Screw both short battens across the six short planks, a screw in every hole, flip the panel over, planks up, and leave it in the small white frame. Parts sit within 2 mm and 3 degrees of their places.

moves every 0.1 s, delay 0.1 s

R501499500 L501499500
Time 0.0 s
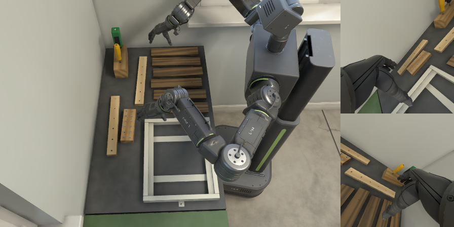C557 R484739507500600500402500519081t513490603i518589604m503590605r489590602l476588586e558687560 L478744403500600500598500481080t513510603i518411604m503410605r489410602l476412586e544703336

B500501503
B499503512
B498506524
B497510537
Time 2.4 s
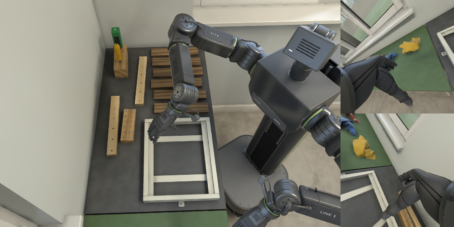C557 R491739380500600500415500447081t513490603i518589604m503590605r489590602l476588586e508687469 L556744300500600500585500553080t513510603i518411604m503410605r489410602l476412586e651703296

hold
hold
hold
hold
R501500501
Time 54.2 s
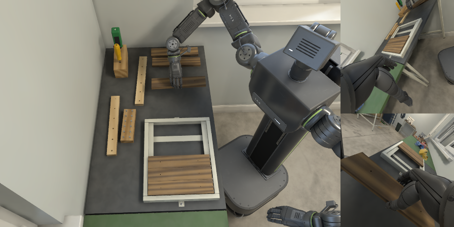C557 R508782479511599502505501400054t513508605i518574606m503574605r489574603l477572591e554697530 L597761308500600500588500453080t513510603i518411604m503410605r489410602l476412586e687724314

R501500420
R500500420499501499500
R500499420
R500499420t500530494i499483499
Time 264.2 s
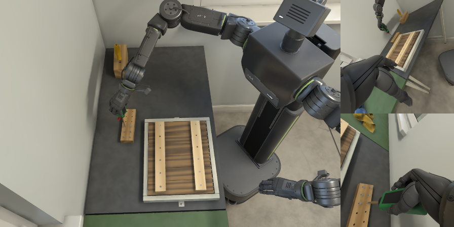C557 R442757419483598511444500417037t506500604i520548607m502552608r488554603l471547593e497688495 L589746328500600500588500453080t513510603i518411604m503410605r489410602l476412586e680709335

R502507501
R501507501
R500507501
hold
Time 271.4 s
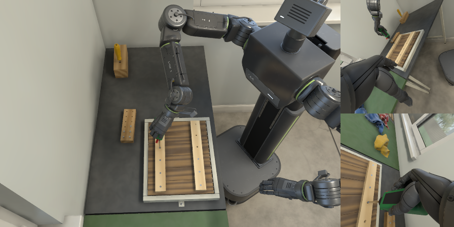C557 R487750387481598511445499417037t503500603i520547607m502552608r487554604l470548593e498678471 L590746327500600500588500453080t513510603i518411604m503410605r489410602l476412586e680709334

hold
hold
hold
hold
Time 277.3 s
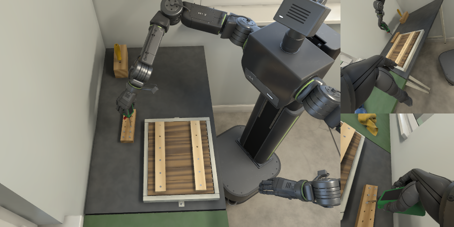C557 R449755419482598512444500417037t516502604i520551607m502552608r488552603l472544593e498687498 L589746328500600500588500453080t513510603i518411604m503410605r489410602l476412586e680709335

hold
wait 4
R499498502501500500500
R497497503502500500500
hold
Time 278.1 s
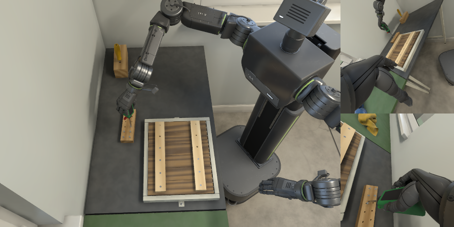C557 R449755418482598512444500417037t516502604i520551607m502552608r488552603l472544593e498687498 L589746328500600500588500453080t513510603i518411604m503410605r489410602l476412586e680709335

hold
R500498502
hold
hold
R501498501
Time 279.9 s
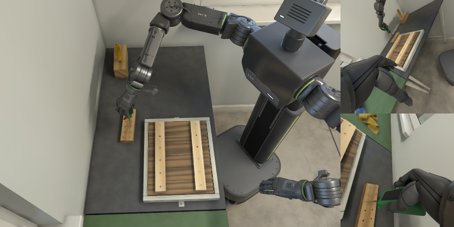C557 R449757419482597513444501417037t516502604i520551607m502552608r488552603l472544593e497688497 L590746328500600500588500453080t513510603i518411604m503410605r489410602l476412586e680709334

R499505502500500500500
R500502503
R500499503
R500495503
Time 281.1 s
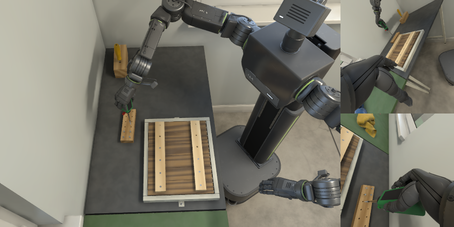C557 R449745419482597513445501417037t517502604i520551608m502552608r488551603l472544593e499683499 L589746328500600500588500453080t513510603i518411604m503410605r489410602l476412586e680709335

R551488481500497500500e502489497
R562494478500496500500e501490493
R567497476500496500500e500490488
R568499476500496500500e499490484
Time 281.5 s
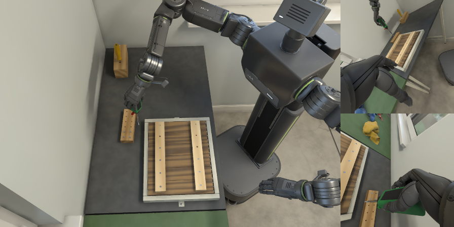C557 R465740413481597513447501415037t517502604i520551608m502552608r488551603l472544593e500678499 L589746328500600500588500453080t513510603i518411604m503410605r489410602l476412586e680709335

R569499475500495500500
R569500475500495500500
R569500475500495499500
R568499476500496499500
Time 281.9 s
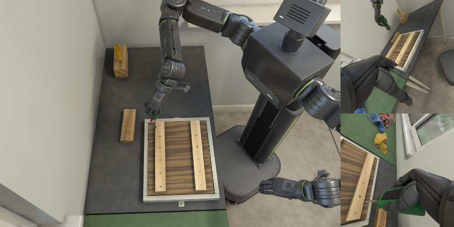C557 R486740405480597512451501413037t517502604i520551608m502552608r488551603l472544593e499676492 L589746328500600500588500453080t513510603i518411604m503410605r489410602l476412586e680709334

R568499476500496499500e500488458
R568499476500496500500
R568499476500495500500
R567499476500495500500
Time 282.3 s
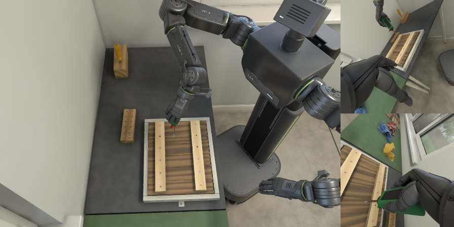C557 R504740398480597511455501411037t517502604i520551608m502552608r488551603l472544593e499673482 L589746328500600500588500453080t513510603i518411604m503410605r489410602l476412586e680709334

R563500478500496499500e509492447
R550504483500497499500e508496456
R535508489e507500466
R520508495
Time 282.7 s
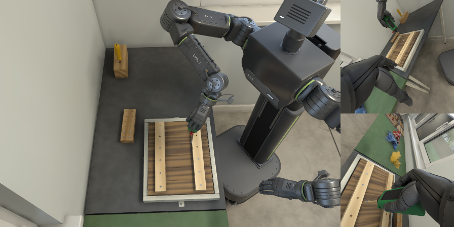C557 R524740390480597510459501409037t517502604i520551608m502552608r488551603l472544593e501671466 L590746327500600500588500453080t513510603i518411604m503410605r489410602l476412586e680709334

R509504499500499500500
hold
R501499501
hold
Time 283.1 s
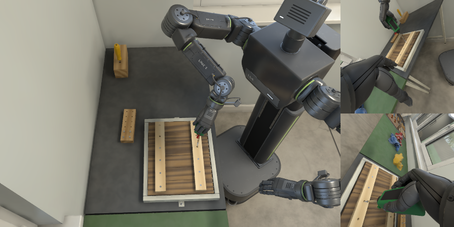C557 R529743389480597510460501408037t517502604i520551608m502552608r488551603l472544593e502671461 L589746328500600500588500453080t513510603i518411604m503410605r489410602l476412586e680709334

hold
hold
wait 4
R500499503
hold
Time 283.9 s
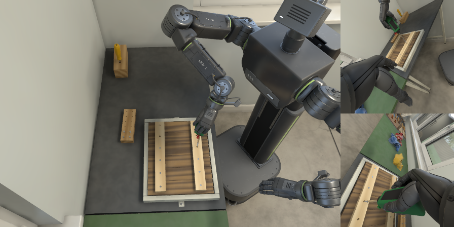C557 R529743389480597510460501408037t517502604i520551608m502552608r488551603l472544593e502671461 L589746327500600500588500453080t513510603i518411604m503410605r489410602l476412586e680709334

hold
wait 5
R500499501
R500500500
R500501500
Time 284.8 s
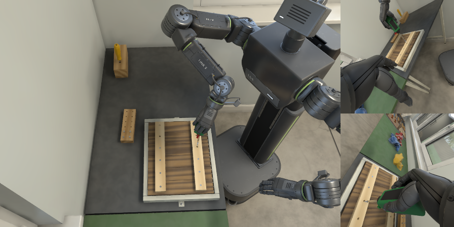C557 R529743389480597510460501408037t517502604i520551608m502552608r488551603l472544593e502671461 L589746327500600500588500453080t513510603i518411604m503410605r489410602l476412586e680709334

R500503500
R500506501
R501509502499500499500
R501511503
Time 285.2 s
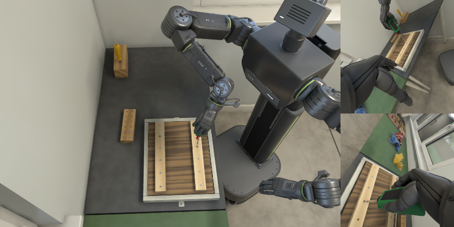C557 R528744388480597510460501408037t517502604i520551608m502552608r488551603l472544593e502672461 L589746327500600500588500453080t513510603i518411604m503410605r489410602l476412586e680709334

R502511503
R501510503500500500500
R501509502
R501508502
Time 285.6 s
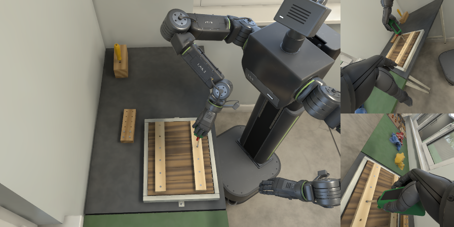C557 R529749389481598509460501408037t517502604i520551608m502552608r488551603l472544593e501676460 L589746327500600500588500453080t513510603i518411604m503410605r489410602l476412586e680709334

R500507502
R500506502
R499507502
R499507502
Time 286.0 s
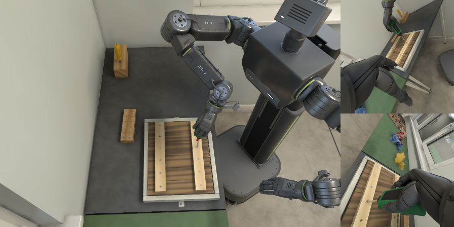C557 R529749389480598509460501408037t516502604i520551608m502552608r488552603l472544593e501676459 L590746328500600500588500453080t513510603i518411604m503410605r489410602l476412586e680709334

R499508503
hold
hold
hold
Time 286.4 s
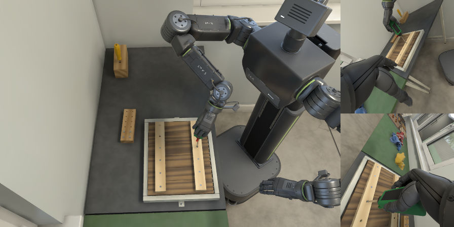C557 R529750389480598509460501408037t516502604i520551608m502552608r488552603l472544593e501677459 L590746328500600500588500453080t513510603i518411604m503410605r489410602l476412586e680709334

hold
hold
hold
hold
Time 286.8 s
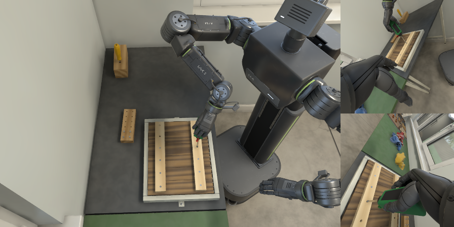C557 R529750389480598509460501408037t516502604i520551608m502552608r488552603l472544593e501677459 L590746327500600500588500453080t513510603i518411604m503410605r489410602l476412586e680709334

hold
hold
hold
hold
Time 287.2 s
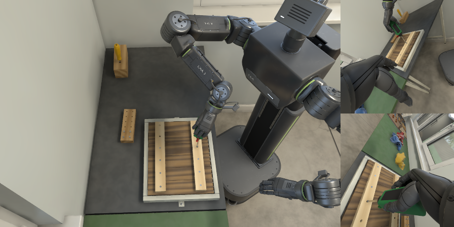C557 R529750389480598509460500408037t516502604i520551608m502552608r488552603l472544593e501677459 L590746327500600500588500453080t513510603i518411604m503410605r489410602l476412586e680709334

hold
hold
hold
hold
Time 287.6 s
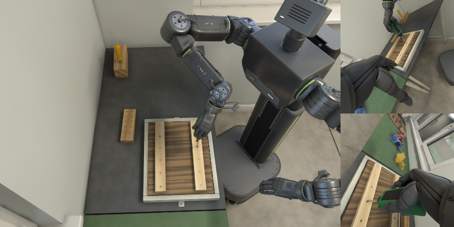C557 R529750389480598509460500408037t516502604i520551608m502552608r488552603l472544593e501677459 L590746327500600500588500453080t513510603i518411604m503410605r489410602l476412586e680709334

R499507502
R498509502
R498510503
R498510503
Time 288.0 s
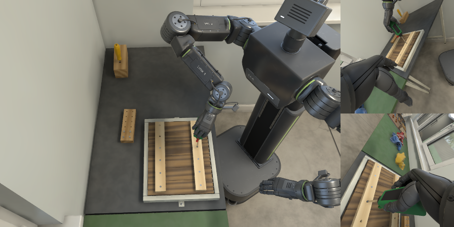C557 R529751389480598509460500408037t516502604i520551607m502552608r488552603l472544593e501677459 L590746328500600500588500453080t513510603i518411604m503410605r489410602l476412586e680709334

hold
R498510503
hold
R499510503
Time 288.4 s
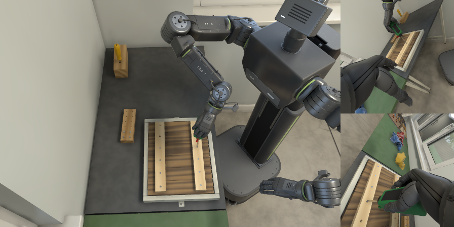C557 R529751389480598509460501408037t515502604i520551607m502552608r488552603l472544593e501678459 L590746328500600500588500453080t513510603i518411604m503410605r489410602l476412586e680709334

R499510503
R499510503
hold
R498510503
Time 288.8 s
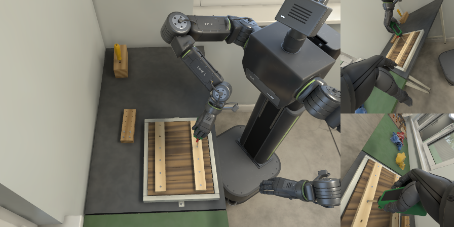C557 R529751389480598509461501408037t515502604i520551607m502552608r488552603l472544593e500678459 L590746328500600500588500453080t513510603i518411604m503410605r489410602l476412586e680709334

R498510503
R499510503
R499510503
R499510503
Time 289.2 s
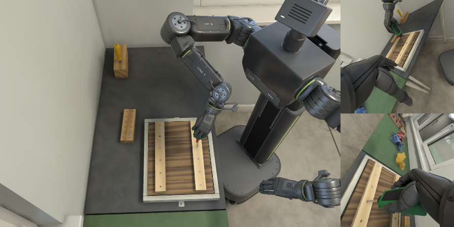C557 R529752389480598509461500408037t515502604i520550607m502552608r488552603l472545593e500678459 L590746328500600500588500453080t513510603i518411604m503410605r489410602l476412586e680709334

hold
R499510503e500504496
R499510503e500504496
R499510503e500504496
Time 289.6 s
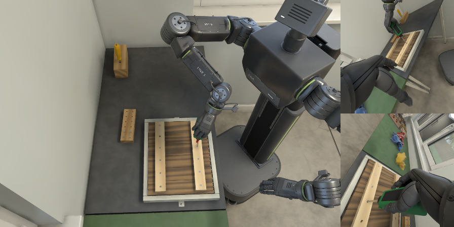C557 R529752389480598509461500408037t514501604i520550607m502552608r488552603l472545593e500678459 L590746328500600500588500453080t513510603i518411604m503410605r489410602l476412586e680709334

R498510503e500505497
R498510503
R498510503
hold
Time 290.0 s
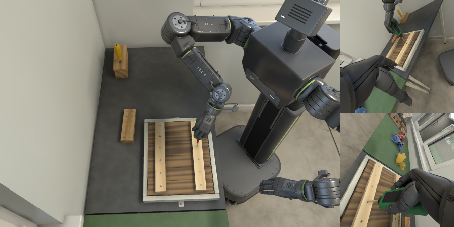C557 R529753389480598509461500408037t510500604i520548607m502551608r488553603l472546593e501678459 L590746328500600500588500453080t513510603i518411604m503410605r489410602l476412586e680709334

hold
R499506503
R500503502
R500500502
